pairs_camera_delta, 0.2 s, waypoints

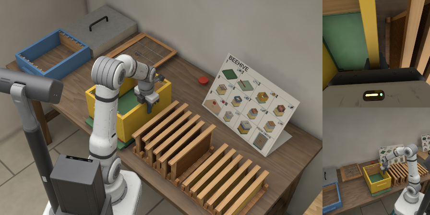R -64 9 1931, 0 68 73, 73 50 -47, 16. Base. Camera 1552, 0 -68 -73

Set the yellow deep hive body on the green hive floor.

position x=-2 y=+2 z=+2 rotation rx=+0.5 ry=+0.0 rz=+0.0 grip=+18 | base forward=+0 left=+0 turn_left=+0.0
